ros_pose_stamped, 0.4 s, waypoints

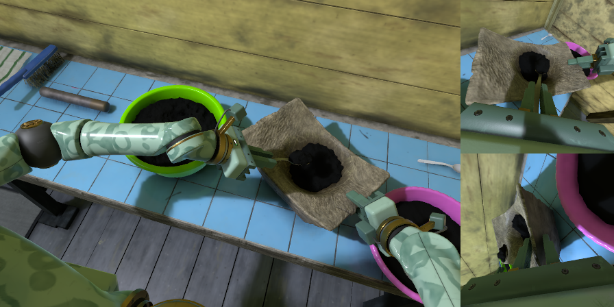R 529 -495 131, 69 34 -64, -41 -54 -74, 24. L 566 -292 176, 33 -75 -57, -86 -48 15, 12. Camera 202 -296 766, 52 13 -85, 23 -97 -1
right_pose: {position: {x: 0.5290, y: -0.4949, z: 0.1314}, orientation: {x: -0.832, y: 0.356, z: -0.274, w: 0.324}}
right_gripper: {position: 0.0237}
left_pose: {position: {x: 0.5655, y: -0.2921, z: 0.1756}, orientation: {x: 0.782, y: -0.418, z: 0.363, w: 0.287}}
left_gripper: {position: 0.0118}

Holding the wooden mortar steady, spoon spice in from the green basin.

right_pose: {position: {x: 0.5295, y: -0.4934, z: 0.1324}, orientation: {x: -0.831, y: 0.356, z: -0.273, w: 0.329}}
right_gripper: {position: 0.0180}
left_pose: {position: {x: 0.5593, y: -0.3111, z: 0.1678}, orientation: {x: 0.824, y: -0.333, z: 0.270, w: 0.370}}
left_gripper: {position: 0.0023}
